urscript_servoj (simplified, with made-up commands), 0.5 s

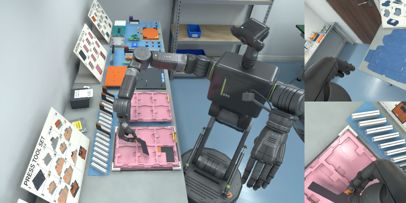R joints 109 59 -122 83 107 -72 66, 469 -357 113, -41 53 -74, 54 -52 -67, 0, tips 15 41 124, 23 51 125, 6 52 125, -10 43 56, -22 41 51. L joints 110 18 -53 57 56 -103 28, 607 165 488, 0 0 -100, -100 0 0, 96, tips 15 12 123, 21 -106 124, 4 -106 125, -13 -107 122, -28 -104 102. Torso joints 292. Base. Camera 1109 106 1095, -64 -37 -67, -53 85 4
right: servoj([1.8956, 1.0330, -2.1279, 1.4500, 1.8673, -1.2526, 1.1448])
right: rq_move(255)
right: set_thumb([0.015, 0.041, 0.124])
right: set_index([0.023, 0.051, 0.125])
right: set_middle([0.006, 0.052, 0.125])
right: set_ring([-0.010, 0.043, 0.056])
right: set_little([-0.022, 0.041, 0.051])
left: servoj([1.9128, 0.3117, -0.9177, 0.9887, 0.9851, -1.8048, 0.4955])
left: rq_move(0)
left: set_thumb([0.015, 0.012, 0.123])
left: set_index([0.021, -0.106, 0.124])
left: set_middle([0.004, -0.106, 0.125])
left: set_ring([-0.013, -0.107, 0.122])
left: set_little([-0.028, -0.104, 0.102])
set_torso([0.292])
set_base([0.000, 0.000, 0.0000])

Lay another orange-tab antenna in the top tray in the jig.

right: servoj([1.8378, 0.9926, -2.1288, 1.4605, 1.9551, -1.2503, 1.2959])
right: set_thumb([0.017, 0.052, 0.119])
right: set_index([0.022, 0.045, 0.123])
right: set_middle([0.005, 0.047, 0.122])
right: set_ring([-0.010, 0.042, 0.056])
right: set_little([-0.021, 0.041, 0.051])
set_base([0.000, 0.000, 0.0002])
